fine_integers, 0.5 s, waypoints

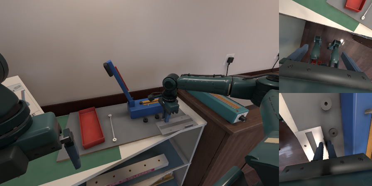R 450 -390 24, 1 0 -100, 98 -19 1, 15. L 296 60 202, 0 0 -100, 0 -100 0, 110. Base. Camera 108 -44 450, 75 -42 -51, -49 -87 0
45004,-39025,2416,24185,19918,181,1500,29633,6024,20244,31411,4,-2,11000,0,0,0

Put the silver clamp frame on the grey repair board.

45095,-39036,5404,24184,19909,172,1520,29640,6002,20237,31411,6,-2,11000,-20,-12,0
